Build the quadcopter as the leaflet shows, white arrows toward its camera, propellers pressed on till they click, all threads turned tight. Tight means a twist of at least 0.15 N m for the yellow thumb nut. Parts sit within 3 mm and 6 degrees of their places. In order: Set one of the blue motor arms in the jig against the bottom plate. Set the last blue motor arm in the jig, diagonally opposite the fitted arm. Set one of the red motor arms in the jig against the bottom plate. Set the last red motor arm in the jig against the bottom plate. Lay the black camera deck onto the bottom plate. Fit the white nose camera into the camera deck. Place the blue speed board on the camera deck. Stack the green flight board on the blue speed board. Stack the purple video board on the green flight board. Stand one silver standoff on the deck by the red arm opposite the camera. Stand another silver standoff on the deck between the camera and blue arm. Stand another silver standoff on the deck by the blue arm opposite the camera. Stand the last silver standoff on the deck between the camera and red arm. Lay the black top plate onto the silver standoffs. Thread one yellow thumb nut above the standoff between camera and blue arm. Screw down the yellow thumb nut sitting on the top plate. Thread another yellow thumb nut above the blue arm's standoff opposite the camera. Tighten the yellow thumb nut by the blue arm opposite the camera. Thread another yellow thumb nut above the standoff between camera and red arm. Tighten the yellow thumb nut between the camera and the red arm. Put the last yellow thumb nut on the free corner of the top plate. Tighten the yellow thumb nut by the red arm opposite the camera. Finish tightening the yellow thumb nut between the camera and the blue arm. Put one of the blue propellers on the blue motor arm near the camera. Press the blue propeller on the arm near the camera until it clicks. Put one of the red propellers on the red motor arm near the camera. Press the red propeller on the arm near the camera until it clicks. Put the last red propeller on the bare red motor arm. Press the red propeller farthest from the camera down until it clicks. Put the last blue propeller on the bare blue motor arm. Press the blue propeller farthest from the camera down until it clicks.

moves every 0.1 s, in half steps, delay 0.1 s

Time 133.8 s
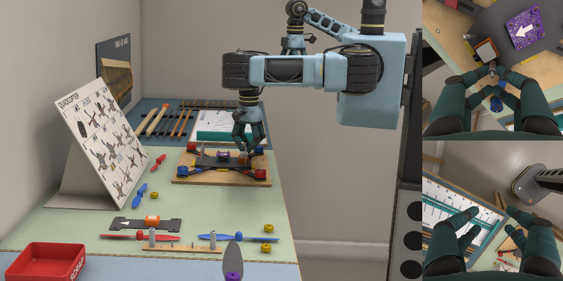C515 R571569738500600500545500411042t519471631i519529631m481529631r481471631e640546739 L528617656502600499416502554006t518511630i519488631m481494628r481506628e516549581

L501494499t500502500i500498500m500498500r500502500
L501492499t500504500i500496500m500496500r500504500
L500482497t500507500i500495500m500493501r500507501
L502474496i500495500m500492502r500509502
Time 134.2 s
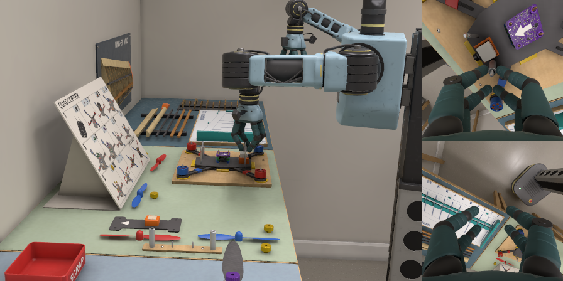C515 R571569738500600500545500411042t519471631i519529631m481529631r481471631e640546739 L528616656502600499416502554014t518515631i519485631m481490629r481510629e516548582

L502476496m500492502r500508502
hold
Lm500496501r500504501
hold
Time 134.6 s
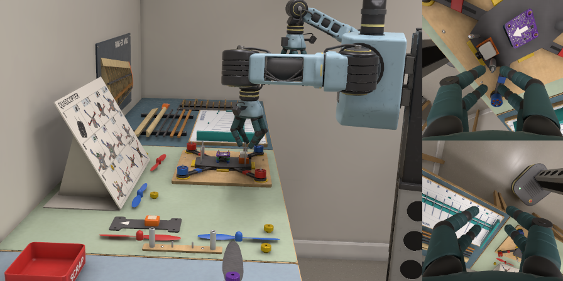C515 R571569738500600500545500411042t519471631i519529631m481529631r481471631e640546739 L528613656502600499416502554021t518519631i519481631m481482631r481518631e516547581

L501498499
hold
Lm500499500
hold
L502498496
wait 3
L500482494
L496464487500496500500
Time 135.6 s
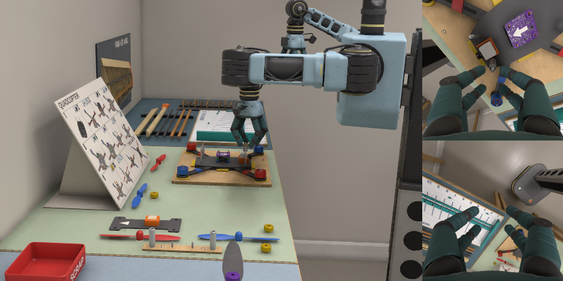C515 R571569738500600500545500411042t519471631i519529631m481529631r481471631e640546739 L528612656502600499416502554021t518519631i519481631m481481631r481519631e516547581

L484442457500486500500
L468434420500472500500
L451448381500458500500
L441472353500450500500
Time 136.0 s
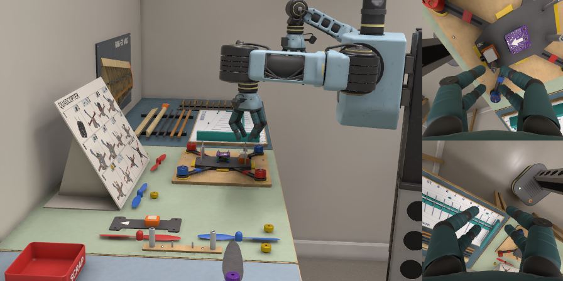C515 R571569738500600500545500411042t519471631i519529631m481529631r481471631e640546739 L524604649502600500411502546021t518519631i519481631m481481631r481519631e514542569

L434494337500444500500
L434504331499442499500e522496342
L433508330497440500500e537498347
L433510330497440500500e553500349
